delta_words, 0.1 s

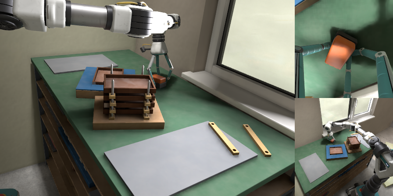R 103 475 1140, 13 97 -20, 74 4 67, 37, tips 0 -40 199, 7 17 194, -2 17 193. Base. Camera 1290, 4 44 90, 100 -8 0

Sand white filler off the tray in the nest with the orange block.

R down 8 tipaway 0 close 15t499535491i489484494m508474493 B500500500
